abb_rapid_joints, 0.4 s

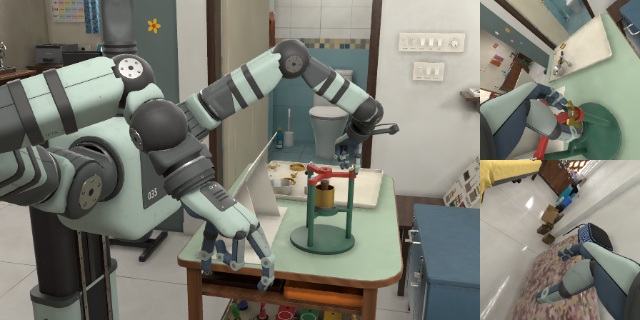R joints 168 65 46 126 80 -6 -27, 422 -330 355, 2 1 -100, 98 -18 1, 74, tips 13 -4 105, 20 83 105, 5 83 105, -8 34 55. L joints 130 16 -25 79 43 -51 69, 411 558 229, 0 -1 -100, 68 -73 1, 43, tips 12 -3 105, 20 -58 105, 6 -58 105, -8 -34 56. Torso joints 739. Base. Camera 644 -878 678, -35 89 -29, 93 36 0
T_ROB_R: MoveAbsJ [168.5,64.6,45.9,125.7,80.4,-6.4,-26.6], vmax, fine, tool0;
T_ROB_R: g_MoveTo 74.2;
T_ROB_R: Set_thumb [12.8,-3.8,104.6];
T_ROB_R: Set_index [20.1,82.8,105.1];
T_ROB_R: Set_middle [5.3,83.3,104.9];
T_ROB_R: Set_ring [-8.5,33.9,55.3];
T_ROB_L: MoveAbsJ [130.1,16.1,-25.4,79.3,43.5,-50.9,69.3], vmax, fine, tool0;
T_ROB_L: g_MoveTo 43.1;
T_ROB_L: Set_thumb [12.4,-2.5,104.6];
T_ROB_L: Set_index [20.4,-58.1,105.1];
T_ROB_L: Set_middle [5.6,-58.2,105.4];
T_ROB_L: Set_ring [-8.4,-33.6,55.5];
Set_torso [739.4];
Set_base [0.0,0.0,0.0];

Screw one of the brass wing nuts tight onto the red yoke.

T_ROB_L: MoveAbsJ [129.0,15.7,-25.3,77.6,43.5,-52.1,69.3], vmax, fine, tool0;
T_ROB_L: g_MoveTo 32.8;
T_ROB_L: Set_thumb [12.6,-12.1,104.6];
T_ROB_L: Set_index [20.3,-56.2,105.1];
T_ROB_L: Set_middle [5.6,-56.1,105.2];
T_ROB_L: Set_ring [-8.4,-33.6,55.6];
Set_base [-0.1,0.1,0.0];
